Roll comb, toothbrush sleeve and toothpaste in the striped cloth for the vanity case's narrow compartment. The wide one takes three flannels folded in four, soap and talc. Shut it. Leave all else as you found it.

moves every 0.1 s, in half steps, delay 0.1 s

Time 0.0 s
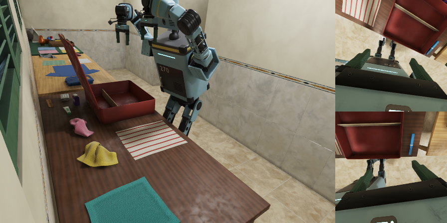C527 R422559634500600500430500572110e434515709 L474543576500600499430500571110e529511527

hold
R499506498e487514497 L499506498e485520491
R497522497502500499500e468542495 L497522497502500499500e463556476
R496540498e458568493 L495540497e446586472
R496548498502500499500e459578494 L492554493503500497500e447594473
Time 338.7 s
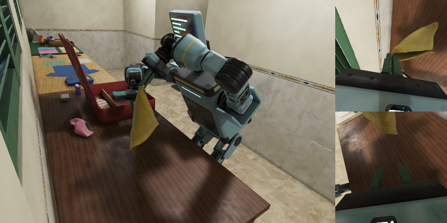C527 R467626492516567428402500479039e450601608 L478569441448569450568569526004e560546414

hold
hold
hold
hold
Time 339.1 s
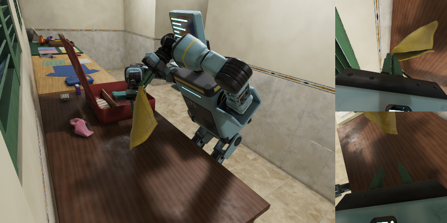C527 R467626492516567428402500479039e450601608 L478569441448569450568569526004e560546414

hold
hold
hold
hold
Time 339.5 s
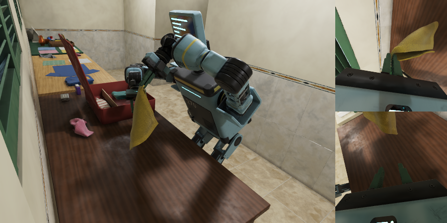C527 R467626492516567428402500479039e450601608 L478569441448569450568569526004e560546414

hold
hold
hold
R501492492497506500492 L494500499498498501500
R501484486497512500500 L489500499498494501500
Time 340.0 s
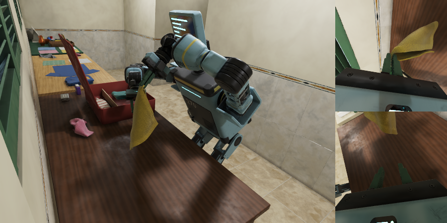C527 R467626492516567428402500479039e450601608 L478569441448569450568569526004e560546414

R502476477496516501500 L484500500500490500500
R503472472494518499500e491482476 L480500501500486500500
R504470471494520499500 L480500501498486501500
R504470471494522499500 L480498501498486501500
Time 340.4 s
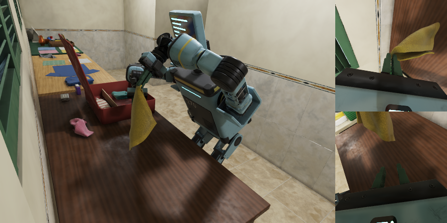C527 R467622488508565424401500490031e449598604 L475569440452569446566569530004e556545417

R505472468494522499500 L480498501500486503500
R505472465497522500500 L477500500500486500500
R507472464497522500500 L477500500500486500500
R507474464496522501500 L478500502500486503500
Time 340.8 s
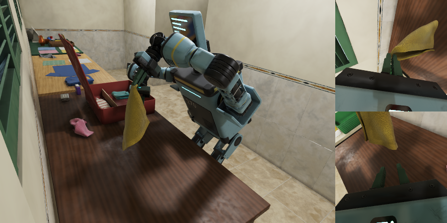C527 R468615481495562422400500506031e446595595 L470569441458569441562569537004e550544422

R508474462496520501500 L480500504498486501500
R510476461497520500500 L480500504500486500500
R510478461497520500500 L480500504500486500500
R510478461498520501500 L481500502500488500500
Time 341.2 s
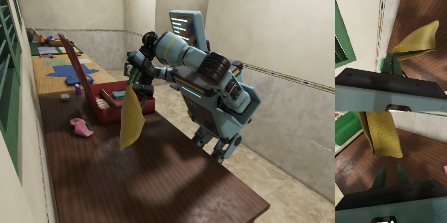C527 R470610473483560422402500522031e445592582 L466569441464569437558569543004e545544428

R511480463498518501500e505476437 L483500504500488500500
R513482461498518501500e508474437 L481500505500488503500
R511484463500516500500 L482500507500490503500
R509486467500514500500 L485498504500490500500
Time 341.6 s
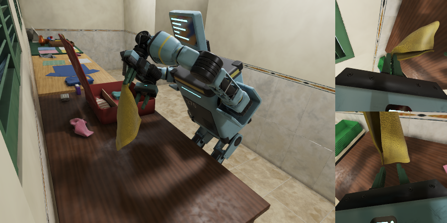C527 R472605464471559425406500535031e445588568 L462569442470569434554569548004e540545434

R507490474498510501500 L490498503500492500500
R506492482498506501500 L491500502500494500500
R504496489500504500500
L498500501
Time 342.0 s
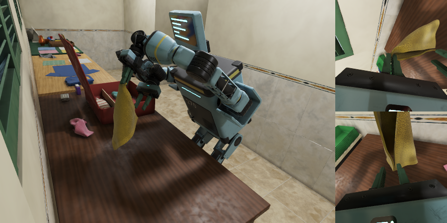C527 R474603458465559427410500543031e447585559 L459569443474569433551569551004e536546438

hold
hold
hold
hold
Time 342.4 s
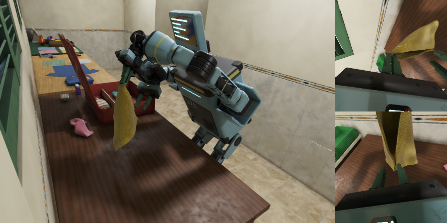C527 R474603458465559427410500544031e448585558 L459569443474569432551569551004e536546439

hold
hold
hold
hold
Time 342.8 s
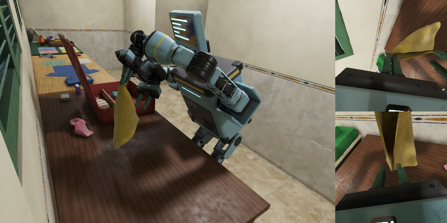C527 R474603458465559427410500543031e448585558 L459569443474569432551569551004e536546439

hold
hold
hold
hold
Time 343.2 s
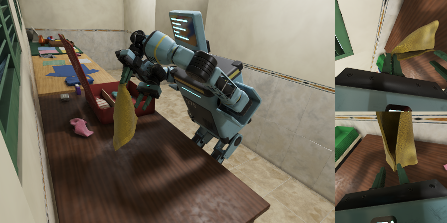C527 R474603458465559427410500543031e448585558 L459569443474569432551569551004e536546439

hold
hold
hold
hold
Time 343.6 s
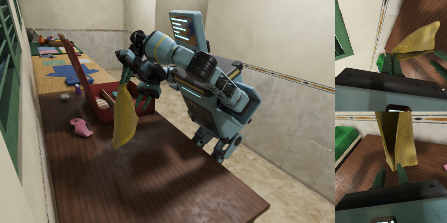C527 R474603458465559427410500543031e448585558 L459569443474569432551569551004e536546439

hold
hold
hold
hold
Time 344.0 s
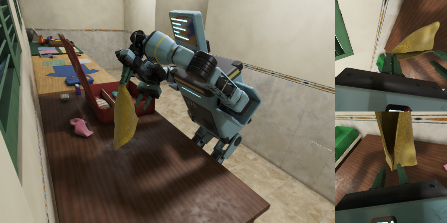C527 R474603458465559427410500543031e448585558 L459569443474569432551569551004e536546439

hold
hold
hold
hold
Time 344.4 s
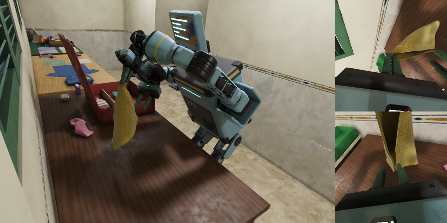C527 R474603458465559427410500543031e448585558 L459569443474569432551569551004e536546439

hold
hold
hold
hold
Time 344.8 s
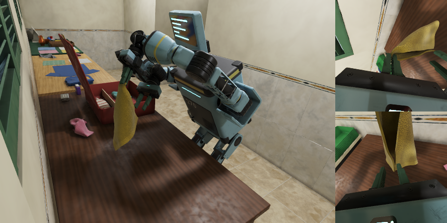C527 R474603458465559427410500543031e448585558 L459569443474569432551569551004e536546439

hold
hold
hold
hold
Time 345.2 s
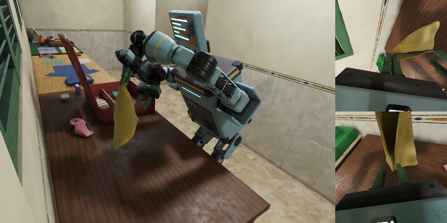C527 R474603458465559427410500543031e448585558 L459569443474569432551569551004e536546439

hold
R499492496500500500495
R497482490
R496474483
R494474477
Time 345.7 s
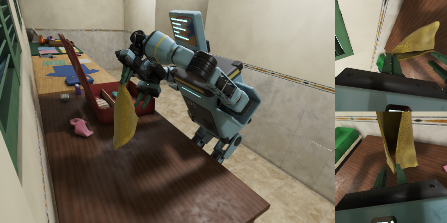C527 R474600456465559427410500544026e448584557 L459569443474569432551569551004e536546439

R492478471
R488484466
R487490464
R487496464e508494481
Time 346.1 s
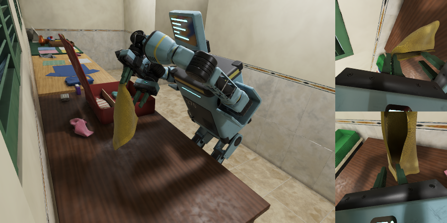C527 R471596449465559427410500544026e450582553 L459569443474569432551569551004e536546439

R486506470
R488512476
R492518483
R497514490
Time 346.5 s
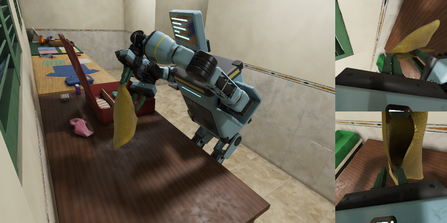C527 R468597443465559427410500544026e451582549 L459569443474569432551569551004e536545438

R499508496
hold
hold
hold
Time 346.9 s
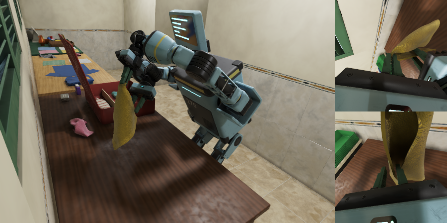C527 R468599442465559427410500543026e451583548 L459569443474569432551569551004e536546438

hold
hold
hold
hold
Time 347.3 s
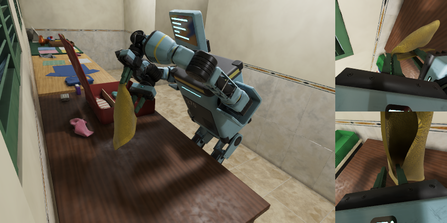C527 R468599443465559427410500543026e451583548 L459569443474569432551569551004e536545438

hold
hold
hold
hold
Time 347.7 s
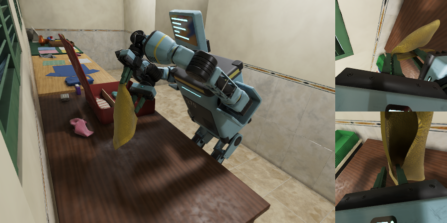C527 R468599443465559427410500543026e451583548 L459569443474569432551569551004e536545438

hold
hold
hold
hold
hold
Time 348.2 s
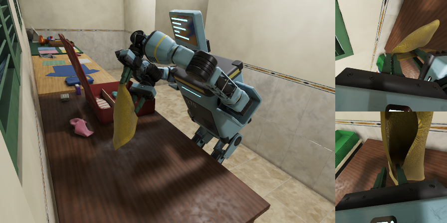C527 R468599443465559427410500544026e451583548 L459569443474569432551569551004e536546438

hold
hold
hold
R498510501 Le501508502
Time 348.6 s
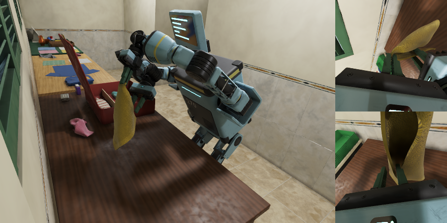C527 R468599443465559427410500544026e451583548 L459569443474569432551569551004e536546438

R498520504
R499530508
R500532510
R500538510
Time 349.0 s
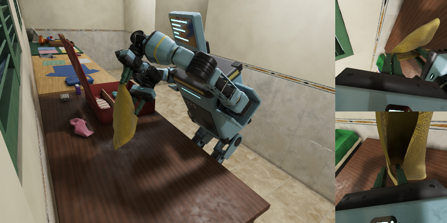C527 R468603443465559427410500544026e450586549 L459569443474569432551569551004e536546439

R500536510
R502534512
R503530510
R503524507
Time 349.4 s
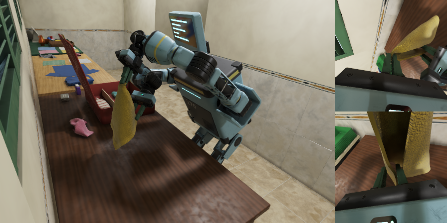C527 R468611446465559427410500543026e449591551 L459569443474569432551569551004e536546439

R502516506
R501510504
hold
hold
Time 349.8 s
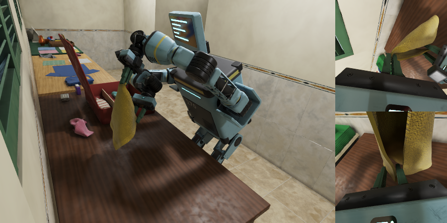C527 R469615447465559427410500543026e448594552 L459569443474569432551569551004e536546439

hold
R500500500500500500492
hold
R500500500500500500492
R500500500500500500492
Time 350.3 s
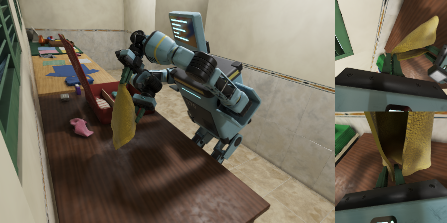C527 R469615447465559427410500543018e448594552 L459569443474569432551569551004e536546439

hold
R500500500500500500496
hold
R500500500500500500497
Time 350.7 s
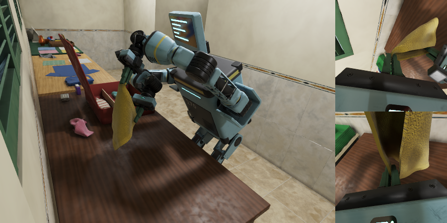C527 R469615447465559427410500543004e448594552 L459569443474569432551569551004e536546439

hold
hold
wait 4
L500500500501498502500
R498498504500498500500e499488506 L502500499506496508500
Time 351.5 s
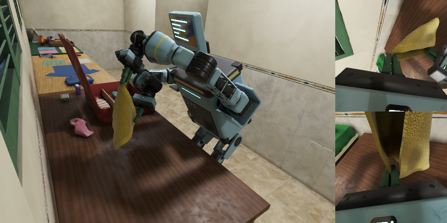C527 R469615447465559427410500543003e448594552 L459569443474569432551569551004e536546439

R496498508503496500500e496488514 L506502498511492514500
R496498514506494501500 L509502498515486519500
R497496515507492502500 L509504498519482523500
R495494517505492503500 L510504497520482525500
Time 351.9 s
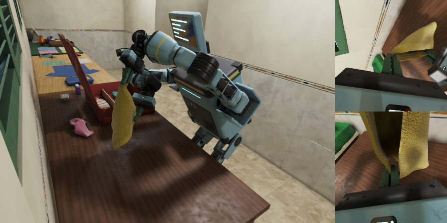C527 R468614449466560428409499541003e448592554 L460569443472572436541569560004e538547436

R497496518505492503500 L513506497520482525500
R497496518507492502500 L513506497520480522500
R497494518507492502500 L510506497520480522500
R495494517507490502500 L512506498522480524500
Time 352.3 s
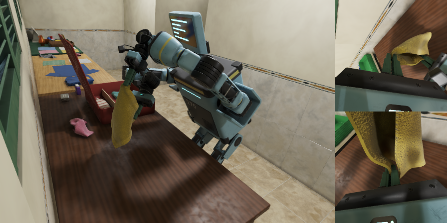C527 R467613453469563428407495536003e447590558 L463570442467576444520564574004e541548429

R495494519508490504500 L513506497523480522500
R497494518508490504500 L513506497524480520500e520506474
R497494518508490504500 L513508497524478520500e521504475
R497494518508490504500 L514506499522478521500
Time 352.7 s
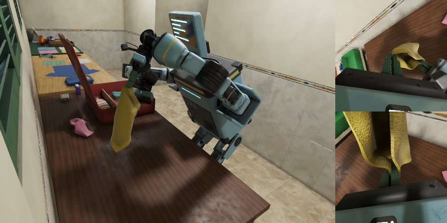C527 R467612457473566430405491529003e446589562 L465572442462579452498551586004e544550423

R498494520508490504500 L514508499524480520500
R498494520508490504500 L516508497524480520500
R498492520508490504500 L516508497525478518500
R499492518510490502500 L514510499525478515500
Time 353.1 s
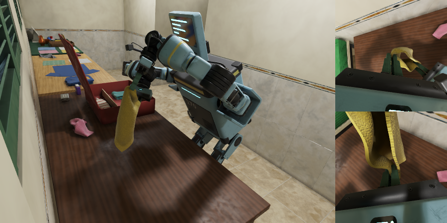C527 R466611461476570432403487521003e446587566 L468573441457581460478533592004e549553417

R499494518510490502500 L514510499525480515500
R498494520508490504500 L516510497525480515500
R499492518507490505500 L516510497527480514500
R498490517508490504500 L514510499529480513500
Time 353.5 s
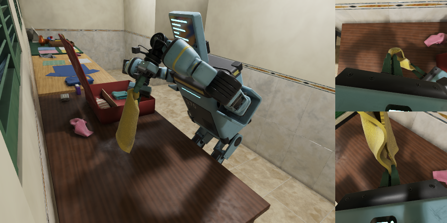C527 R466609465479573435402484513003e446585569 L472575441453583469461512591004e553556411

R498490517508492504500 L514510501530480512500
R500492516508492504500 L514512501530482512500e525516477
R500492516507490505500e502486512 L516512500530482512500
R500490516507490505500e502486512 L516510500530480509500
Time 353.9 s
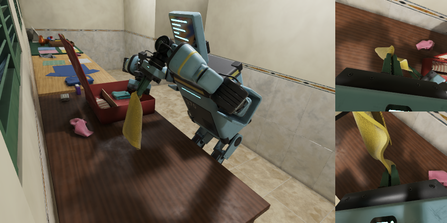C527 R466607469481576438402481506003e446583571 L475577441449584481448488585004e558561405

R500490516508490504500e502488509 L514510501532480508500
R500492516508490504500 L514512501531480506500
R500492516508490504500 L516514500531480506500
R501492514508490504500 L517512502531478506500
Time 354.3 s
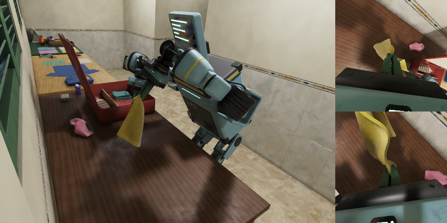C527 R466605472483579441403478497003e446580574 L478580441446584493438466571004e563565400

R501492514508490504500 L517514502529478504500
R503492516509490505500 L515514503528478503500
R503492516509490505500 L515516503528478500500
R504492515509488505500 L517516502529476497500
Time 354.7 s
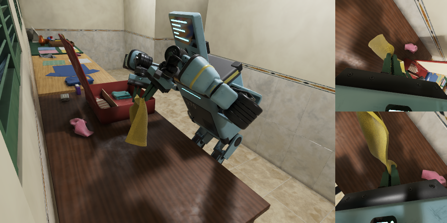C527 R466603476485582445404475489003e447578575 L482583441444583503429450550004e568570396

R506492513509488505500 L518516503527476496500
R506494513509488505500 L518516506526476494500
R504494512511488504500 L518518506528476493500
R504494512512488506500 L518518506528476493500
